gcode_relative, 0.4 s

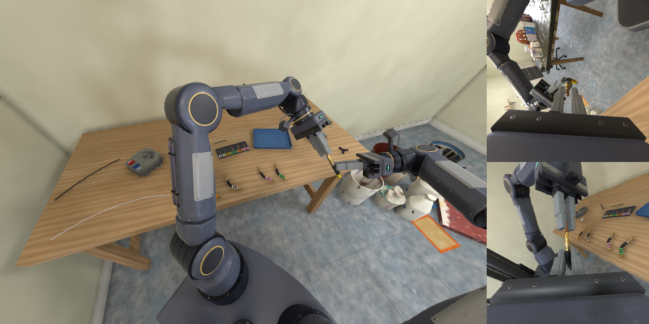R 489 -22 250, -49 85 -22, 77 30 -56, 12. L 491 36 282, -14 -78 -60, 23 57 -79, 13. Camera 38 44 656, 54 37 -76, 56 -83 0

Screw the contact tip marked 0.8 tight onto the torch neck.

T1 G91 G1 X0.0 Y0.0 Z0.0 A0.0 B0.0 C0.0 S0.0
T2 G91 G1 X-0.1 Y0.2 Z0.2 A0.1 B-0.1 C0.1 S0.0
